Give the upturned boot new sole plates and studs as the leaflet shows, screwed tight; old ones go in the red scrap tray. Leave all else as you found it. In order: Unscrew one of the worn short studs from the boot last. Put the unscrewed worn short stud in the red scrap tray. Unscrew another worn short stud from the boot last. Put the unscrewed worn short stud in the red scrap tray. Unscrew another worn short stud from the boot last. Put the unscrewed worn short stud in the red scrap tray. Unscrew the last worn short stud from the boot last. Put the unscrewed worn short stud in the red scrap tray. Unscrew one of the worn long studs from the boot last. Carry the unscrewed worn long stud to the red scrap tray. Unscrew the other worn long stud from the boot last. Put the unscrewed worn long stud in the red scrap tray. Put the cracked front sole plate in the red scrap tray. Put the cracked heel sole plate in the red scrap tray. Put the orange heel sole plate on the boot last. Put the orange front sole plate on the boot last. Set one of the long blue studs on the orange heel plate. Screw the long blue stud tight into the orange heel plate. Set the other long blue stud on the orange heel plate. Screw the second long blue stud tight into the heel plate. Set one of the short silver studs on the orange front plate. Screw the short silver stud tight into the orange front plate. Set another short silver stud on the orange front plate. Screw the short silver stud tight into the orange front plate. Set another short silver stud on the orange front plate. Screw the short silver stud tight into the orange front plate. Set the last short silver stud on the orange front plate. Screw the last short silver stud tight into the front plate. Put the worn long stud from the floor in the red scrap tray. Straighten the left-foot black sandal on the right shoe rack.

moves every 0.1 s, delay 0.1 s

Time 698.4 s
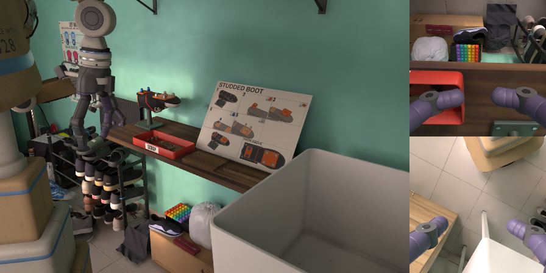C520 R442560409487599497527506596060t500461646i500538647e442479361 L411607569519595524420501560024t500521630i500480631e340567528

hold
hold
hold
Lt500506506i500494506
Lt500521515i500478515
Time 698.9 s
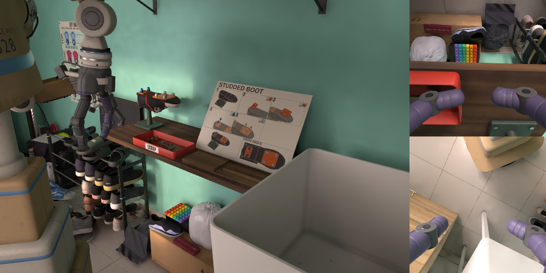C520 R443560409487599497527506596060t500461646i500538647e442479361 L411608569519595525420500560024t500521630i500480631e339567528

Lt500539516i500459516
Lt500543509i500454509
Lt500532501
Lt500517498i500484498
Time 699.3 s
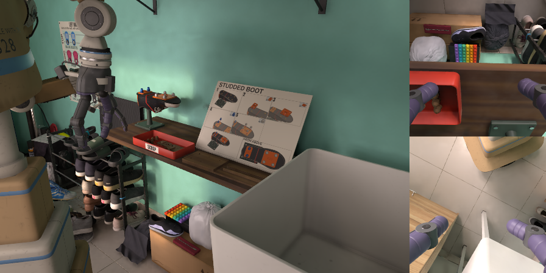C520 R442560409487599497527506596060t500461646i500538647e442479361 L411608569519595525420500560099t500558648i500442649e339567528

hold
hold
hold
B501506503
